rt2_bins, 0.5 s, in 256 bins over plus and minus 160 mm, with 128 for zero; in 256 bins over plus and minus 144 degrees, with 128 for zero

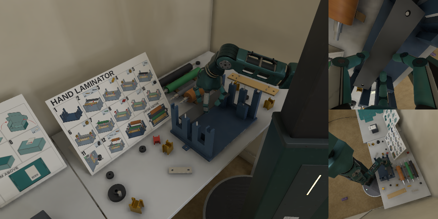R 174 259 96, -3 -2 -100, -69 -72 4, 60, tips 0 -47 153, 30 17 151, -30 17 151. Base. Camera -533 337 695, 74 11 -66, 8 -99 -7

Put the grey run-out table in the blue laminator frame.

0 128 128 128 128 128 128 100 128 113 130 146 139 130 111 137 130 128 128 128
